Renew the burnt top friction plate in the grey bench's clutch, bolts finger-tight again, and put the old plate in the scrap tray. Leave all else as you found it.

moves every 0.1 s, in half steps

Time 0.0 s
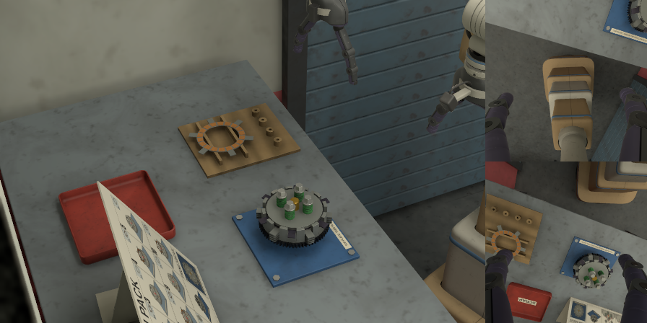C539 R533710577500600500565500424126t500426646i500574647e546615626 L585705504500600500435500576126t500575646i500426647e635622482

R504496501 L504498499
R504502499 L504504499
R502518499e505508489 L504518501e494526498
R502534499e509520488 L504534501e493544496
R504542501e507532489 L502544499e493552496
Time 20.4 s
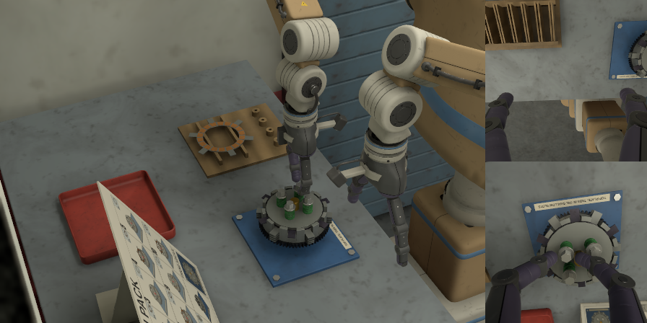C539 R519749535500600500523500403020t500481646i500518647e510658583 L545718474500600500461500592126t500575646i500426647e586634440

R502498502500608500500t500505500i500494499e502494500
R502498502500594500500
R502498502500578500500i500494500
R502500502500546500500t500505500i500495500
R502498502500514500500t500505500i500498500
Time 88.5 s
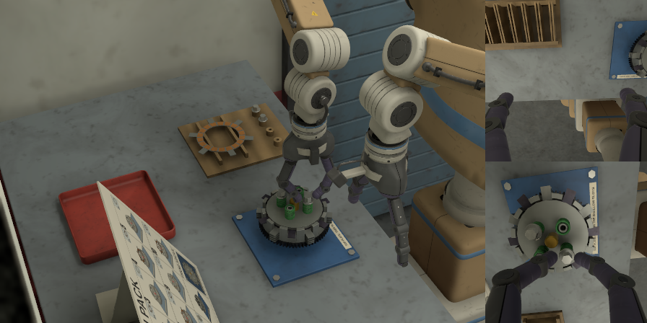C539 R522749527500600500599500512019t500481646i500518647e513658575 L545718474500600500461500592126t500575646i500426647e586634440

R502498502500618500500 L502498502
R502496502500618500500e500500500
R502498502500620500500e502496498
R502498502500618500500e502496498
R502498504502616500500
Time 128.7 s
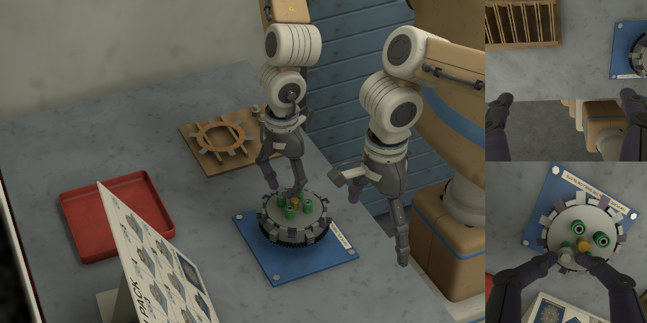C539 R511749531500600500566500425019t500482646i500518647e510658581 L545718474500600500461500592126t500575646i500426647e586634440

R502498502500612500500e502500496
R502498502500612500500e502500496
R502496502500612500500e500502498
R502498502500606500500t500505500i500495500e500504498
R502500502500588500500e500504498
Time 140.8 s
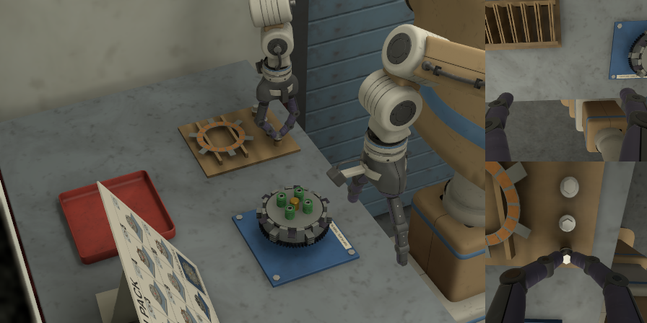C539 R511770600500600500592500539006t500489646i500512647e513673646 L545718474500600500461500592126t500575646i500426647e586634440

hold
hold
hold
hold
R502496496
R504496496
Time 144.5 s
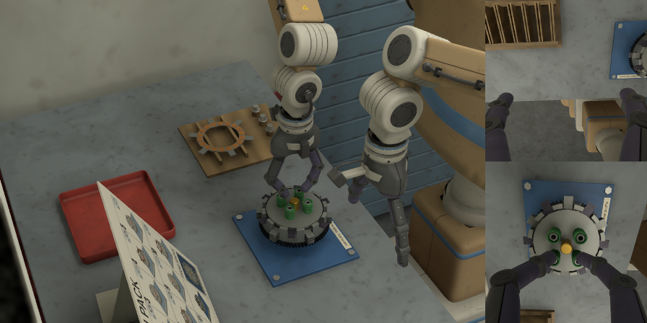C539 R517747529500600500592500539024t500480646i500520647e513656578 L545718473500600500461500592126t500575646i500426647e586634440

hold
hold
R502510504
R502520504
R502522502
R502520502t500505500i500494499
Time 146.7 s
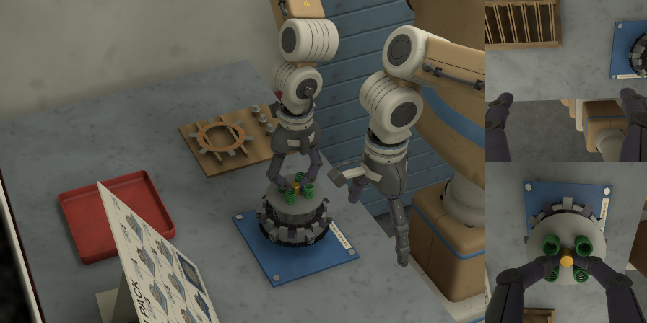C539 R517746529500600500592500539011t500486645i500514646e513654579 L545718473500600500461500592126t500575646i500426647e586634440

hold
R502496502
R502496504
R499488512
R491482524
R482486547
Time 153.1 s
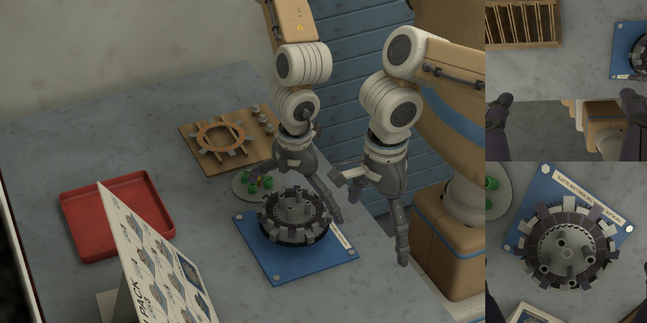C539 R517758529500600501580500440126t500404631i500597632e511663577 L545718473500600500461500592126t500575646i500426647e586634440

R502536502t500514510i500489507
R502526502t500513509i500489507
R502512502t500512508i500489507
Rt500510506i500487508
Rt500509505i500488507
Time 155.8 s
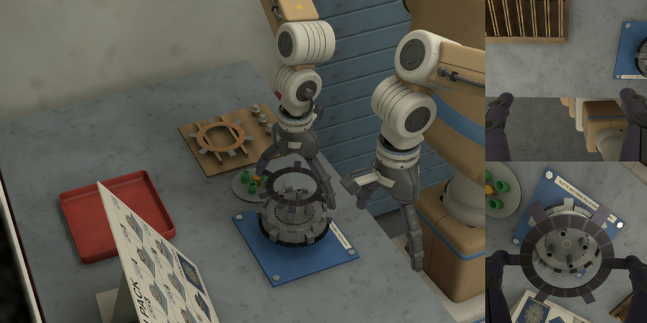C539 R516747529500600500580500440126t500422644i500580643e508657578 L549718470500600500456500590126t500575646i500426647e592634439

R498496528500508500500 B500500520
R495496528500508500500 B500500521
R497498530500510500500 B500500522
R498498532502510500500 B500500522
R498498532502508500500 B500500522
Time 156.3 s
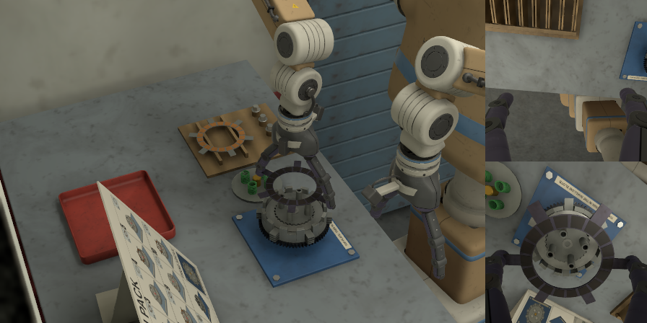C539 R516747530500600500579500439126t500422644i500580643e502657577 L556718466500600500449500586126t500575646i500426647e601634438

R497498530500508500500 B500500523
R497498530500510500500 B500500523
R496496530500510500500 B500500522
R498496530500508500500 B500500522
R498498528500508500500 B500500521
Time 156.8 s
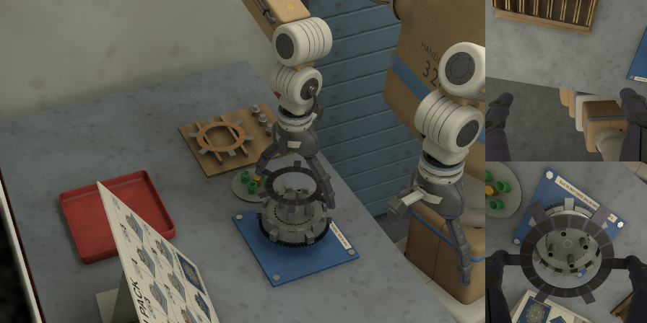C539 R516747530500600500580500439126t500422644i500580643e497657575 L563718461500600500442500581126t500575646i500426647e610634437

R497498526500508500500t500511504i500485505 B500500519
R497498524502506500500 B500500517
R497496522502506500500 B500500515
R498496518500506500500 B500500514
R501498515500504500500 B500500511
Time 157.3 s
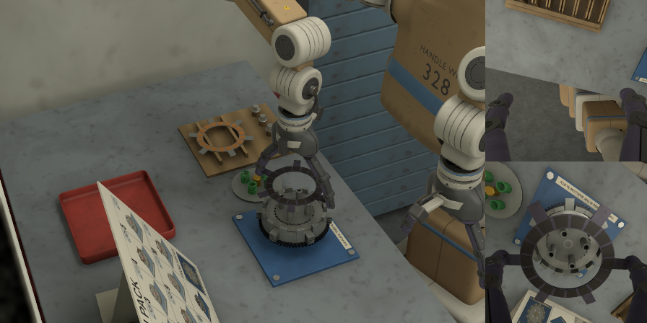C539 R516747530500600500579500439126t500423644i500580643e493657573 L569718459500600500437500577126t500575646i500426647e617634438

R501498513500502500500 B500500508
R499498510500502500500 B500500506
R500496506500502500500 B500500504
hold
hold
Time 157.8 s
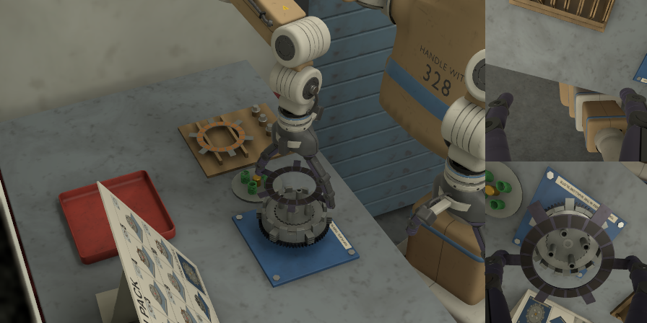C539 R516747530500600500580500439126t500423644i500580643e492658572 L570718458500600500435500576126t500575646i500426647e619634438

R482498506499500502500e497494512
R460498510497502503500e495484528
R434498515495502503500e491490543
R410496517493502504500
R397498520492504506500
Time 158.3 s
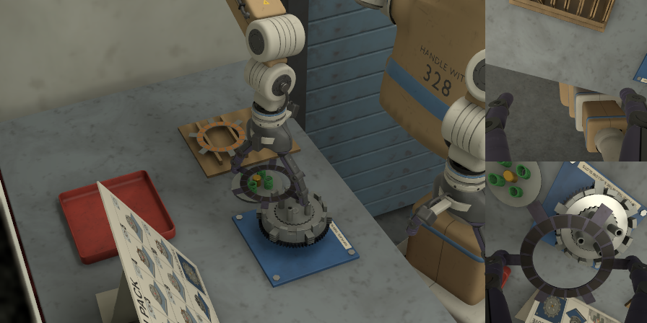C539 R505747532498600497579500439126t500423644i500580643e490656582 L570718458500600500435500576126t500575646i500426647e619634438

R393502521492504508500
R390508522492504508500
R392512523492504508500
R395516522492504508500
R393522521492504508500
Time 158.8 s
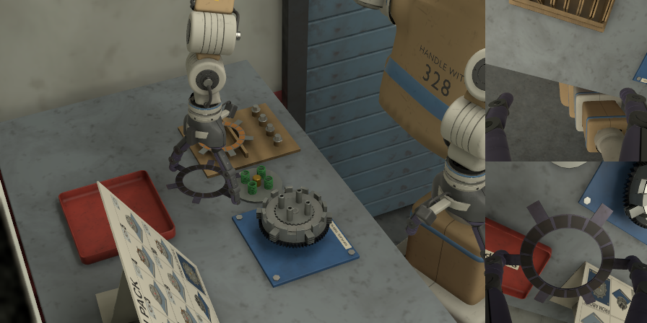C539 R474750537493599490577499436126t500423644i500580643e487661595 L570718458500600500435500576126t500575646i500426647e620634438

R395524520491504510500
R395526520491506510500
R397526520494506509500
R396526518493504511500
R405526514493502511500
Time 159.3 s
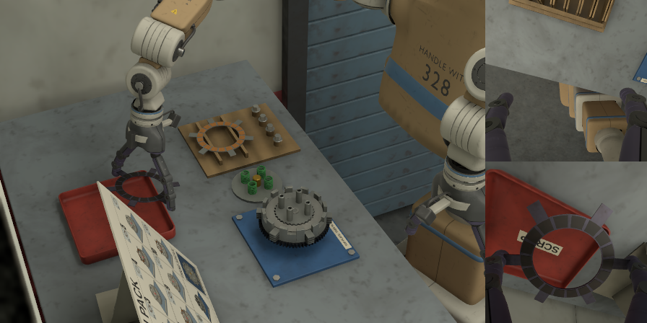C539 R444757543486598483574499433126t500423644i500580643e486669594 L570718458500600500435500576126t500575646i500426647e620634438

R418530513494504509500
R450530507
R481530503
R498518499499500504500
hold
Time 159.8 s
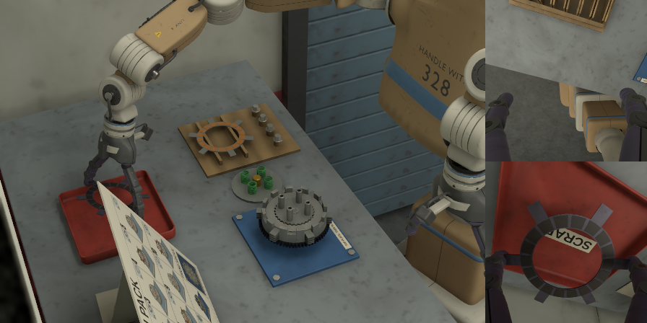C539 R428766546482596481573500431126t500423644i500580643e486677587 L570718458500600500435500576126t500575646i500426647e620634438

hold
hold
hold
hold
R504496499
R507494498
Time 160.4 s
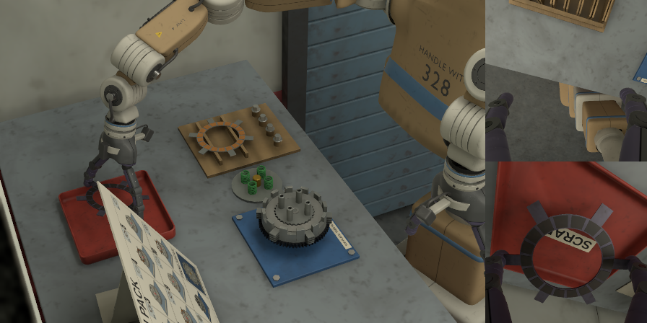C539 R428767545481596480573500431126t500423644i500580643e486677588 L570718458500600500435500576126t500575646i500426647e620634438

hold
hold
R506498500
R507510498
R507524498
R506530500
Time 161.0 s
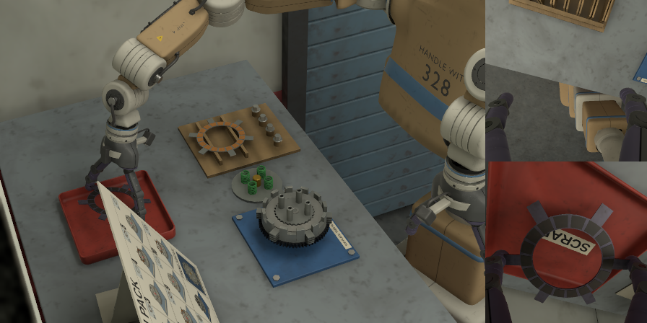C539 R429769545481596480573500431126t500423644i500580643e486679587 L570718458500600500435500576126t500575646i500426647e620634438

R504530501
R504522501
R504512501t500509503i500490504
Rt500503501i500497501
Rt500499499i500501499
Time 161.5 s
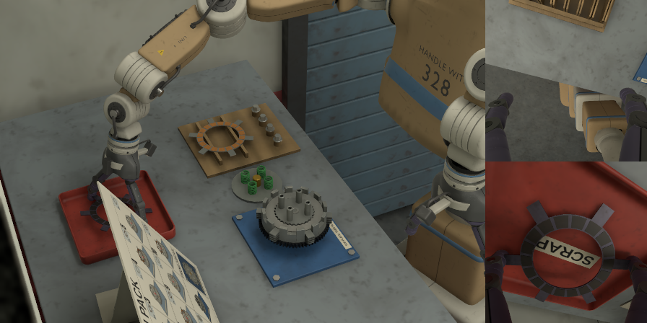C539 R429775545481596480573500431126t500423644i500581642e486683585 L570718458500600500435500576126t500575646i500426647e620634438

Rt500496498i500503498
Rt500496498i500503498
Rt500497498
Rt500496497i500500501
Rt500497498i500500501
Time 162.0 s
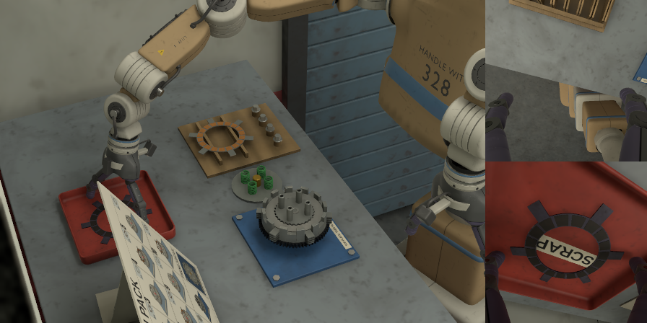C539 R429775545481596480573500431126t500418641i500584640e486683585 L570718458500600500435500576126t500575646i500426647e620634438

hold
hold
R506472502i500500499
R508444500t500497498i500503497
R518420501501500498500
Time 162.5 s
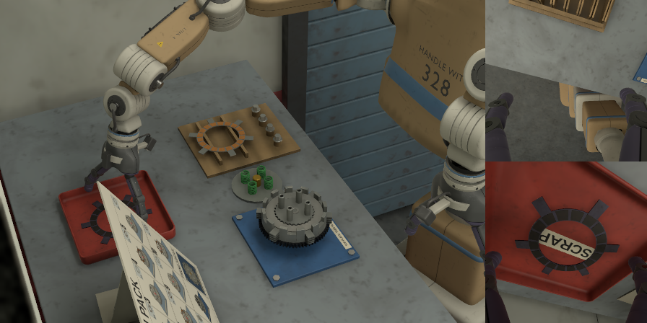C539 R429770545481596480573501431126t500415639i500584641e486679587 L570718458500600500435500576126t500575646i500426647e620634438

R537406502501500496500
R569424504506498493500
R598452505508496492500e503458534
R610472507511496490500e504468530
R617478504511498489500e504476522
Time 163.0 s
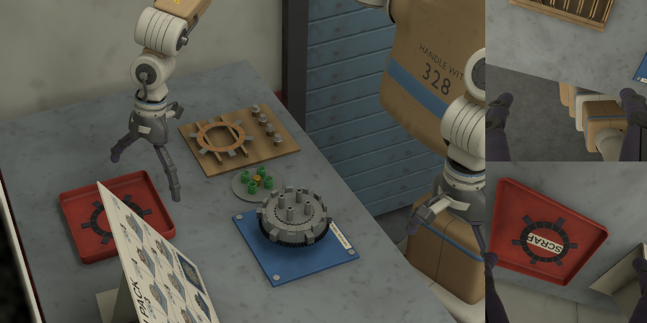C539 R448753546485598485574501433126t500413638i500587638e486666600 L570718458500600500435500576126t500575646i500426647e619634438

R619482505511498489500e503486511
R614480506511496489500e503484505
R614482506509496488500e503484497
R617482504511496489500
R617482504511496489500e503478474
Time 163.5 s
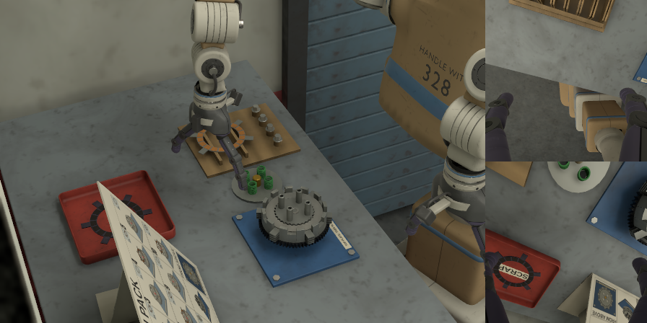C539 R479749547493600493576501435126t500413638i500587638e487661602 L570718458500600500435500576126t500575646i500426647e619634438

R612482505511496489500e506466469
R588486505508498492500
R563490504506498493500
R537494502
R512496501503500497500
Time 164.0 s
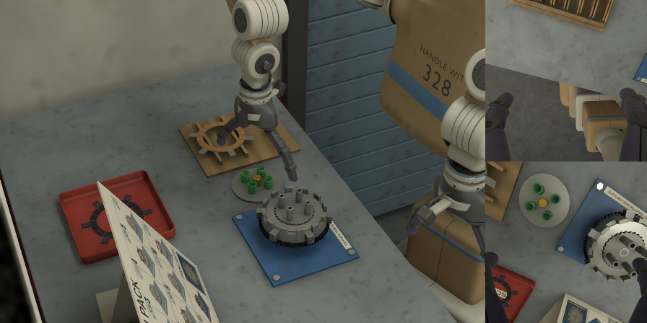C539 R499746548499600499577500437126t500413638i500587638e488656597 L570718458500600500435500576126t500575646i500426647e619634438

hold
hold
R504498501
hold
B500500496
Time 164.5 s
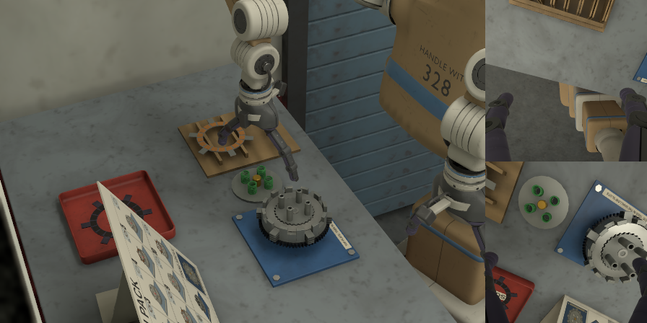C539 R500746549500600500577500436126t500413638i500587638e488656596 L570718458500600500435500576126t500575646i500426647e619634438

B500500483
B500500466
B501500452
B501500442
B501500437
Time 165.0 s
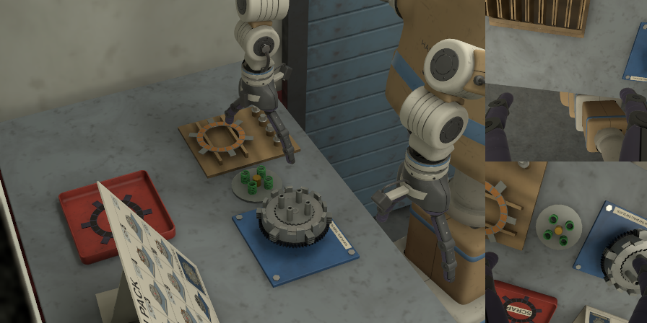C539 R501746563500600500568500426126t500413638i500587638e496656612 L558718464500600500446500584126t500575646i500426647e604634437

B501500439
B500500447
B500500462
B500500478
hold
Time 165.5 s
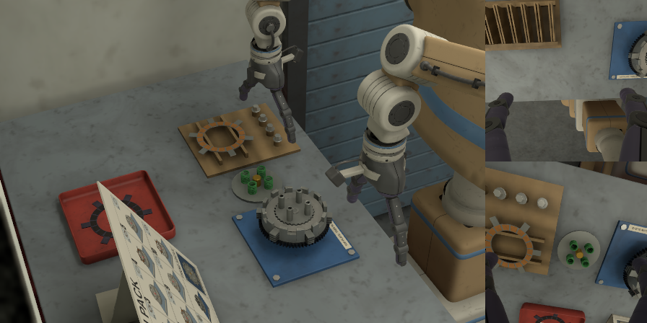C539 R505746582500600500554500416126t500413638i500587638e509656630 L544718474500600500462500592126t500575646i500426647e585634440

hold
hold
hold
R489504513500502500500
R471510527500506500500
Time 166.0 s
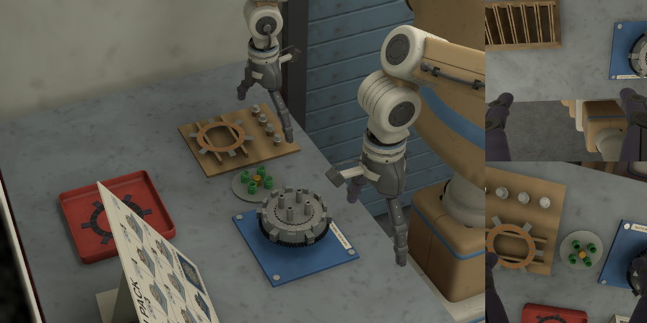C539 R503747583500600500553500415126t500413638i500587638e509656631 L545718474500600500461500592126t500575646i500426647e585634440

R450518545500510500500
R437524557500514500500
R429528564500514502500
R431530563500514502500
R442536551500512502500
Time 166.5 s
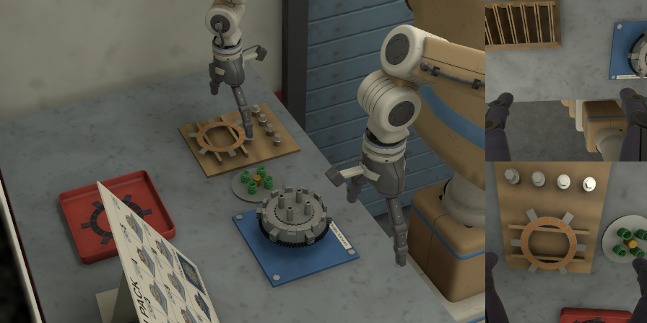C539 R485755599501600500542499409126t500413638i500587638e511663640 L545718474500600500461500592126t500575646i500426647e585634440

R458546536500508502500e494520494
R477546521502506502500e492520490
R490538508e492520490
R500520502
hold
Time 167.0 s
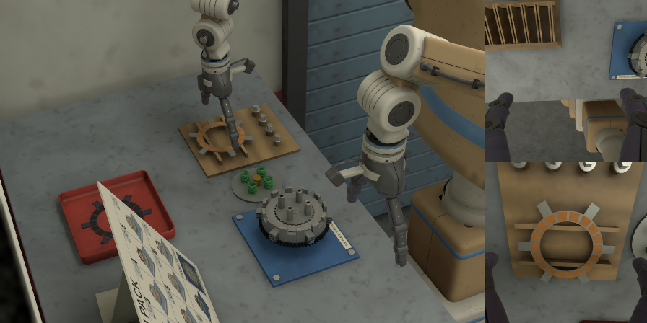C539 R480765603501600500539500408126t500413638i500587638e510668639 L545718474500600500461500592126t500575646i500426647e585634440

hold
R502496498
R502500498
R502514498
R502528498
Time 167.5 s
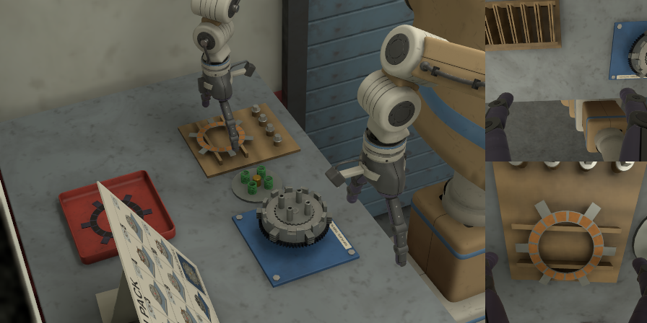C539 R480768603501600500539500408126t500413638i500587638e509669639 L545718474500600500461500592126t500575646i500426647e585634440

R504530500e494532498
R504528500t500505504i500495504
R504524500t500511507i500489507
R502518498t500511507i500489507
R502508498t500509504i500493504
